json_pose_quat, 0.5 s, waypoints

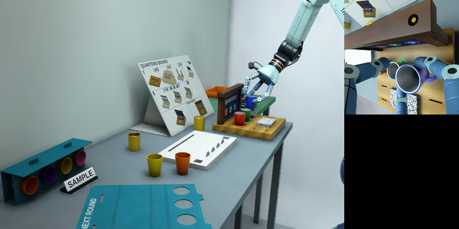R 398 -202 115, 49 50 -72, -51 -51 -70, 43, tips 0 -29 147, 26 15 147, -25 15 146. Base. Camera 129 1127 398, 40 -88 -26, -91 -42 1
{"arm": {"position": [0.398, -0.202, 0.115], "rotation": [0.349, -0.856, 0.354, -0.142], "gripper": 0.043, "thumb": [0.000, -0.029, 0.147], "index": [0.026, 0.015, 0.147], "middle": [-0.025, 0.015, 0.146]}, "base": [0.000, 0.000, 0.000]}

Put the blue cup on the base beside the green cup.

{"arm": {"position": [0.398, -0.202, 0.105], "rotation": [0.347, -0.856, 0.355, -0.142], "gripper": 0.028, "index": [0.014, 0.012, 0.143], "middle": [-0.015, 0.013, 0.144]}}
